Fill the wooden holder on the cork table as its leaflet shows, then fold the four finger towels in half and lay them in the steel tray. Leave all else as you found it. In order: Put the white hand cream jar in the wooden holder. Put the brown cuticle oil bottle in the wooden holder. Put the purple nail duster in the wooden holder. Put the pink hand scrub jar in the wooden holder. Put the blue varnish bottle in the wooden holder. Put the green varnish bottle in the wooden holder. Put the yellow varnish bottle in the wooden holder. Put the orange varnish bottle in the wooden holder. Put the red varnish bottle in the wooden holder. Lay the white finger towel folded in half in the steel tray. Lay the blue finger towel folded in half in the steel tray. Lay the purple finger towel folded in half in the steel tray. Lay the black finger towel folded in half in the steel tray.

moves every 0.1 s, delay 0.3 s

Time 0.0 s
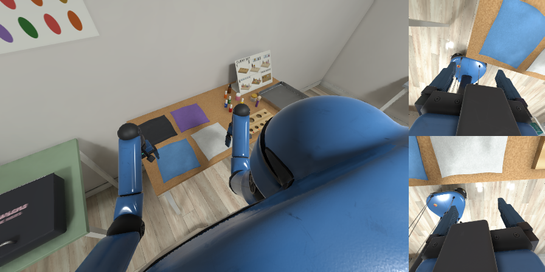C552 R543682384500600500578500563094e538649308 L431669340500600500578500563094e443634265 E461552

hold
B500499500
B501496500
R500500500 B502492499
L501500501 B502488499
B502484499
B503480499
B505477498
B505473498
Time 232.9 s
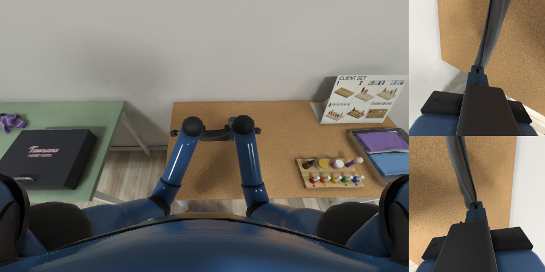C558 R533662362497587550497450587005e551651265 L490662360499587550504550413004e458649268 E500558

hold
B499499500
B496493500
B490483500
L502499499 B485476501
B485475501
B488479500
B493489500
L495502503500500500500 B498497500
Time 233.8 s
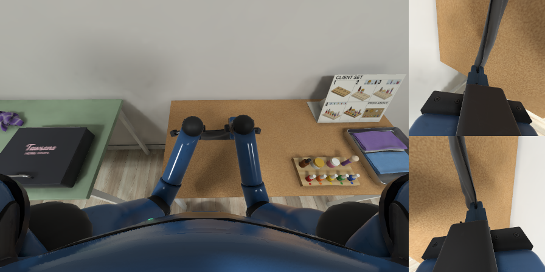C558 R534662361498587550496450587005e552651264 L490662359499587549504549413004e460649267 E500558

B501497500
L496501502 B501493501
B501489501
B500484500
B500479500
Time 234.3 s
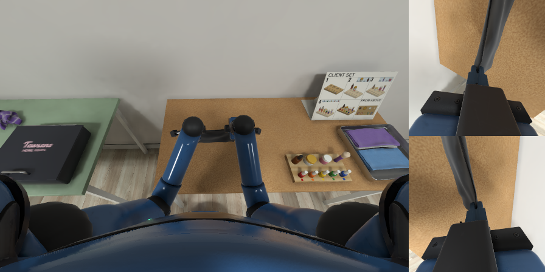C558 R534662362498587550497450587005e552651265 L490662360498587550504550413004e459649268 E500558

B500476500
B500474500
B500472501
B501468501
B501464501
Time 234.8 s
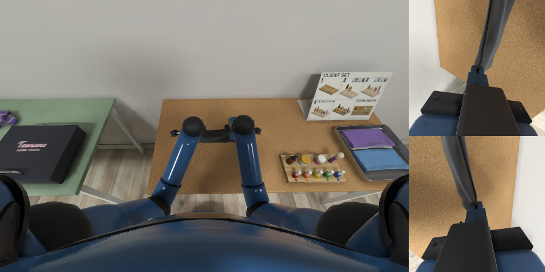C558 R533662362497587550497450587005e550651265 L489662360498587550503550413004e458649268 E500558

B500461501
B500458501
B501455501
B501453501
B501451501
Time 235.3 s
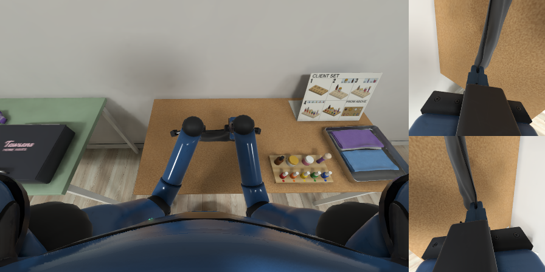C558 R533662362498587550497450587005e551651265 L490662360498587550504550413004e459649268 E500558

B501448502
B501445502
B500444501
B500442501
B501440502
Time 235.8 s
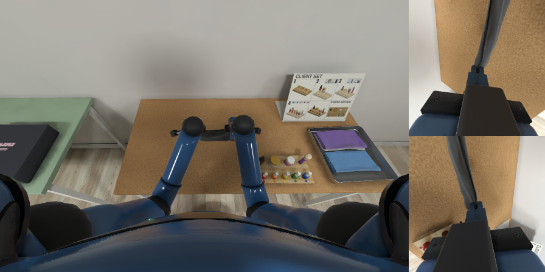C558 R534662362498587550497450587005e551651265 L490662360498587550504550413004e459649268 E500558

B501439502
B501439501
B501437501
B501436502
B501435502
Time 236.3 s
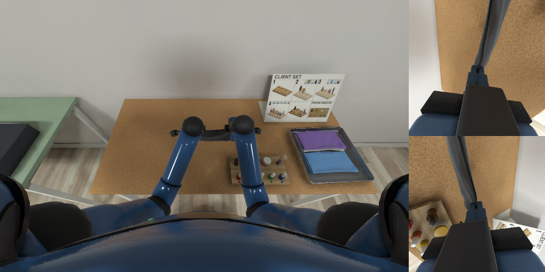C558 R533662362498587550497450587005e554651265 L490662360498587550504550413004e462649268 E500558

B501435501
B501435501
B501435502
L499500500 B501435502
B501436502
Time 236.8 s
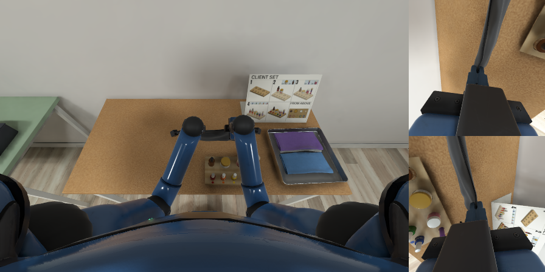C558 R533662362497587550497450587005e554651265 L490662360498587550504550413004e462649268 E500558

B501437501
B501437501
B500438502
B500440502
B501442501
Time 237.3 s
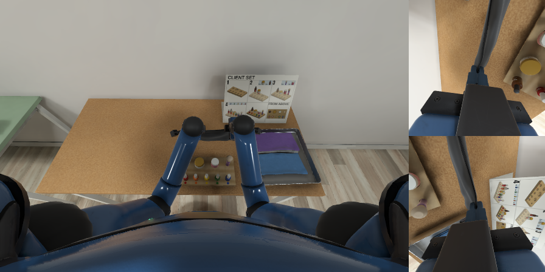C558 R533662362497587550497450587005e551651265 L489662360498587550503550413004e458649268 E500558

B501443501
B501445502
B501447502
B501449501
B500451501
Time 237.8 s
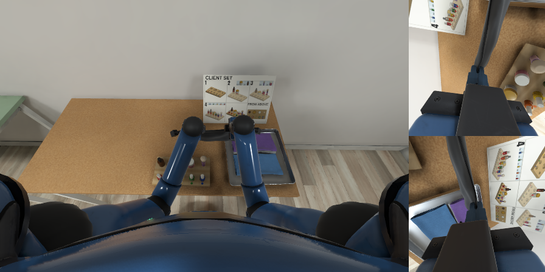C558 R533662362497587550497450587005e551651265 L489662360498587550503550413004e458649268 E500558

B500454501
B501457501
B501459501
B500462501
B500466501
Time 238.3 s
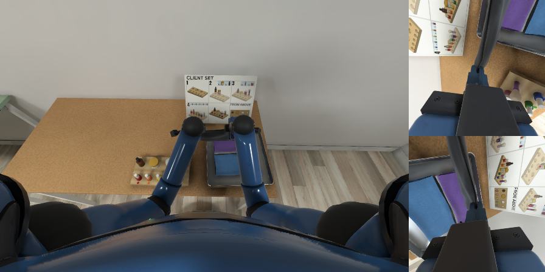C558 R533662362497587550497450587005e550651265 L489662360498587550503550413004e458649268 E500558

B501469501
B501472501
B500475500
B500479500
B500483501
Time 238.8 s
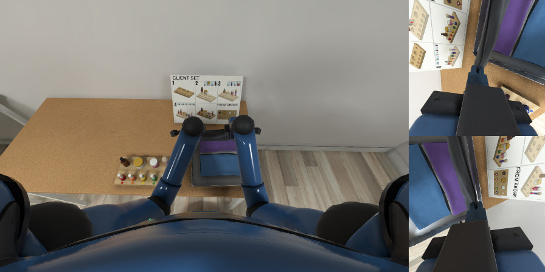C558 R533662362497587550497450587005e550651265 L489662360498587550503550413004e458649268 E500558

B500486501
B500489500
B500493500
hold
hold
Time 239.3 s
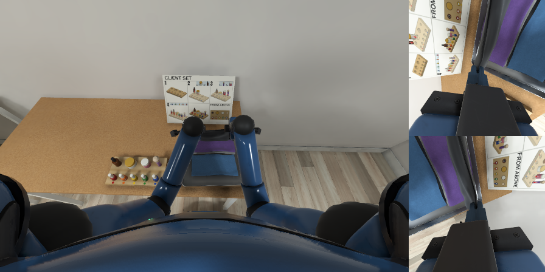C558 R533662362497587550497450587005e550651265 L489662360498587550503550413004e458649268 E500558

hold
hold
hold
hold
hold
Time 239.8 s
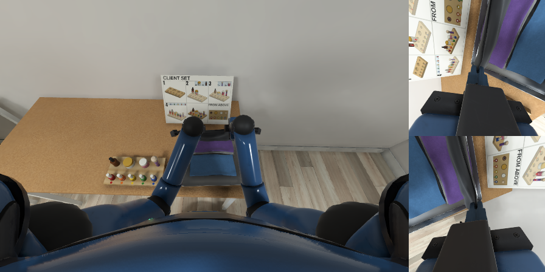C558 R534662362498587550497450587005e551651265 L490662360498587550504550413004e459649268 E500558

hold
R499500496 L499500496
R499501492 L499501493
R499502488501500500500 L498502488501500500500
R498502484 L498502484
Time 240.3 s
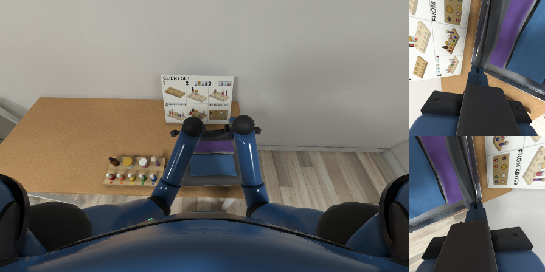C558 R533662361497587550497450587005e551651264 L489662359498587550503550413004e458650267 E500558

R498502480502501500500 L498503481502501500500
R498504478502501499500 L497504479
R497505478 L497505479502500500500
R497506480501500500500 L498506481
R499510485502500500500 L498510486501500500500
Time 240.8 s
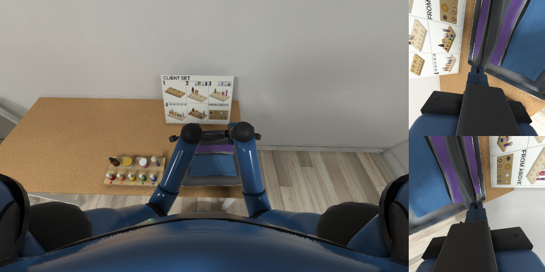C558 R532663354498586551497449586005e552652257 L489663353499586551503551414004e456651261 E500558

R500514490502500500500 L499514491501500500500
R499515495 L500515496502501500500
R499514498501500500500 L499514498
R500511500 L499510500501500500500
R500507500501500500500 L500507500
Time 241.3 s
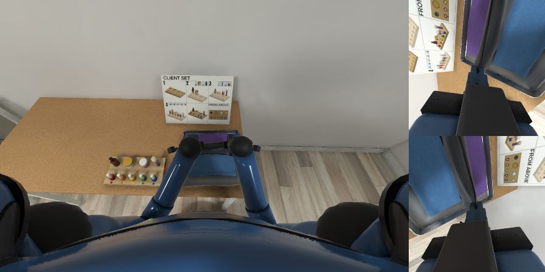C558 R532669345498584554497446584005e556653244 L488669344499585553503553415004e450653250 E500558

R501505498 L500505498
R501505496502500500500 L500505496501500500500
R500508494 L500507494502500500500
R500510493502500500500 L500510492503500500500
R500511490503500500500 L500512490503500500500
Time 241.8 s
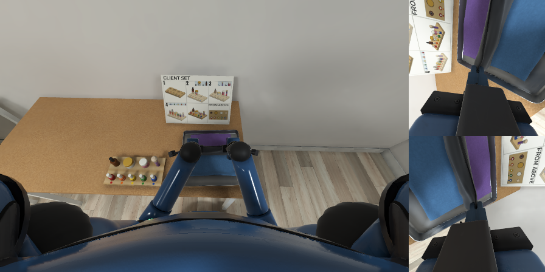C558 R532674344498584555497445584005e557653240 L488674343499584554502554416004e448653247 E500558

R500512488503500500500 L500513489503500500500
R500513486503500500500 L500513487503500500500
R501513486503500500500 L500512486
R501512486 L500511486502500500500
R500512486502500500500 L500512486503500500500
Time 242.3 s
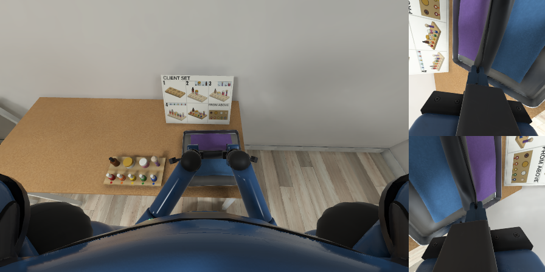C558 R532680339498581558498442581005e561651231 L488680338499581558502558419004e443653240 E500558

R500512486503500500500 L500513486503500500500
R500512486503500500500 L500512486502500500500
R501512486502500500500 L500512486502500500500
R501512486502500500500 L500512486502500500500
R500512487503500500500 L501512486502500500500
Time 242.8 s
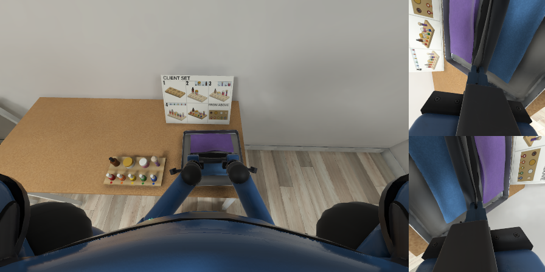C558 R532687331498579562498438579005e567649222 L488687330499579562502562421004e436651233 E500558

R500512487 L500513486502500500500
R500512486502500500500 L500513487503500500500
R500512486502500500500 L500512487
R501511488502500500500 L500509488502500500500
R501508491 L500508490
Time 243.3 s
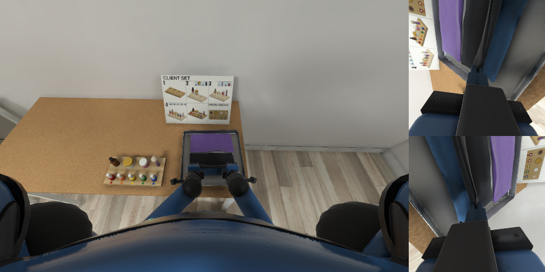C558 R532693324499576564498436576005e572646217 L488693323498577564502564423004e431650231 E500558

R500506493501500500500 L500506494501500500500
R500504496501500500500 L500504496
hold
hold
hold
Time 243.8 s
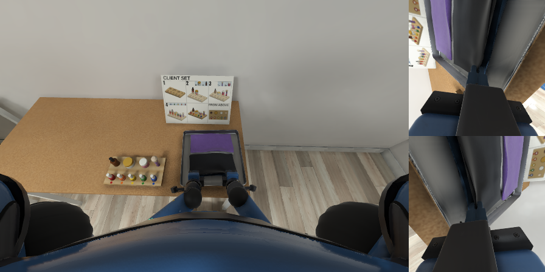C558 R532698319498575567498433575005e577644214 L488698317498575567502567426004e426649230 E500558

R500500500500500500519 L500500500500500500519
hold
hold
hold
hold
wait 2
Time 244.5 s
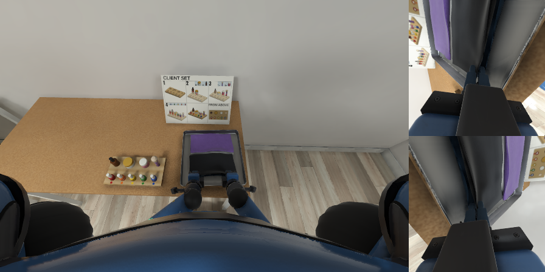C558 R532699318498574567498433574015e578644213 L488699317498575567502567425016e426649230 E500558

hold
R500493492500500500494 L500493493500500500494
R501486485 L500486486
R501482485498500501500 L500482485498501500500
R500481490495500501515 L501481489496501500515
R500480494493500500500 L500480493493500500500
R499477497493500499532 L499477498492500500526
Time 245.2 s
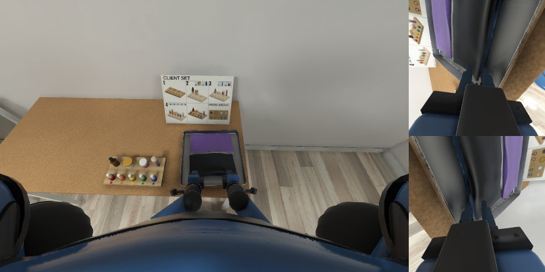C558 R532696315498574567498433574024e581642212 L488696314498575567502567426023e423648229 E500558

R496470505493500500500 L496470506493500500500
R493463512494500500536 L494463512494499500540
R492461515495500500500 L492461515495499500540
R492463514495500500525 L492463515496500501540
R493468513496500500500 L493468512497500501531
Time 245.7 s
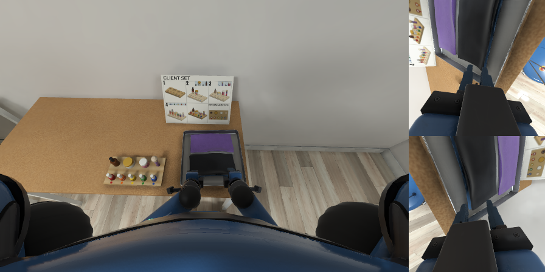C558 R532683312498581558498442581050e578643213 L488683311499582558502558418028e426649229 E500558

R495474511497500499507 L495474510497500500522
R497482507 L497482507
R498488504499501500500 L498488504499500500500
R498494502 L499494502
hold
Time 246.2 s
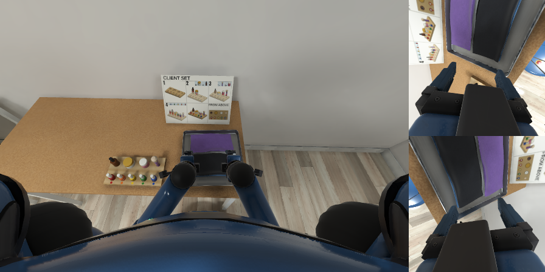C558 R528663320498586551497449586094e565651230 L484663319499586551502551414093e439652236 E500558

hold
hold
hold
hold
hold
